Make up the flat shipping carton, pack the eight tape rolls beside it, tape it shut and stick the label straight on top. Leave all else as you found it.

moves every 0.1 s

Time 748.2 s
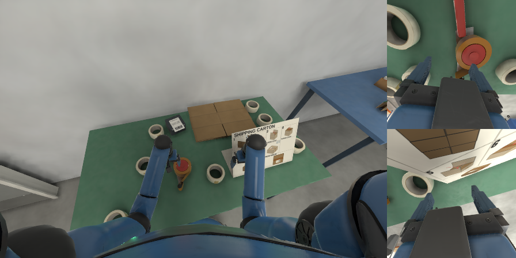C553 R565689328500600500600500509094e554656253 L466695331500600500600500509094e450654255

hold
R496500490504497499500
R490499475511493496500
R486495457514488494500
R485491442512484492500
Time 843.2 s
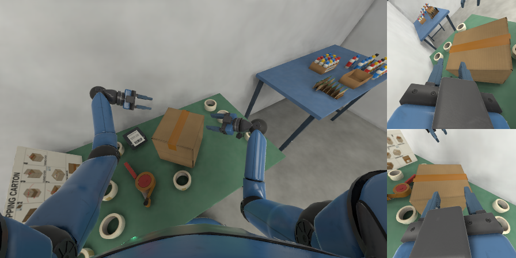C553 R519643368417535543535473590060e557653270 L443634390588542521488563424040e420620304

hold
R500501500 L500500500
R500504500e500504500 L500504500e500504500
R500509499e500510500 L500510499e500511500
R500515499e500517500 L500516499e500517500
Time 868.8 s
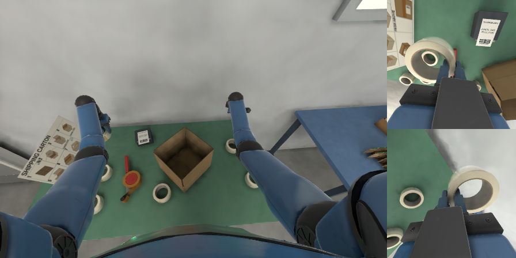C553 R564678423518585550528447580017e554625314 L371676373497600502598503521017e411618301

L527494497502490500500
L553491494504480500500
L565491491505477500500
R502498499 L568490491506476499500
L569490490506476499500
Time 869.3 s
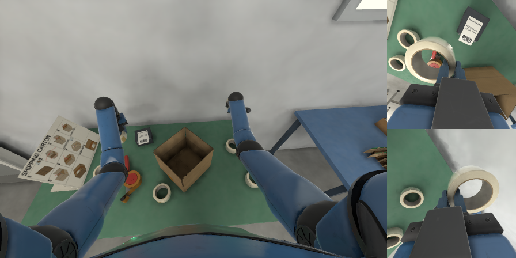C553 R564678423518585550528447580017e553625314 L396672370496600509586499552018e425634293

L568490489507476498500
L568491489509477497500
L567491488509478497500
L565491487508480496500
L564493486507481495500
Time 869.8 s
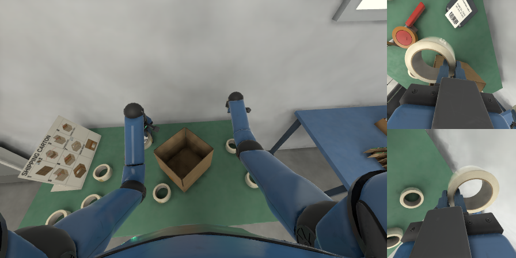C553 R564678423518585550528447580017e554625314 L437667364494597523553483583018e443645280

L561495485506481494500
L559497485505481494500
L559498483504482494500
L560500482503482493500
L562501480502480493500
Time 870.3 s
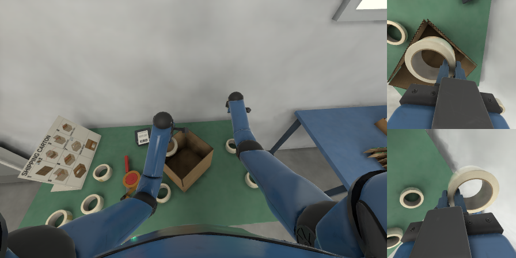C553 R564678423518585550528447580017e554625314 L470666356496596529518472594018e454649271

L562501478501480493500
L543500484500487495500
L517499494500495498500
L502499499500499499500
hold
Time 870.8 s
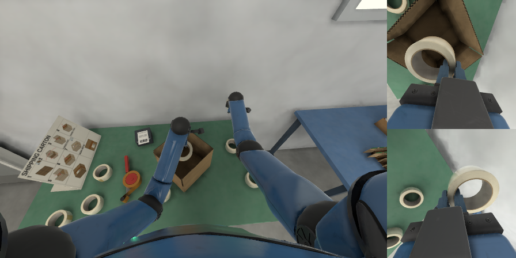C553 R564678423518585550528447580017e553625314 L485667351497596529500471596018e459649269

hold
hold
L500498499
hold
L499498499
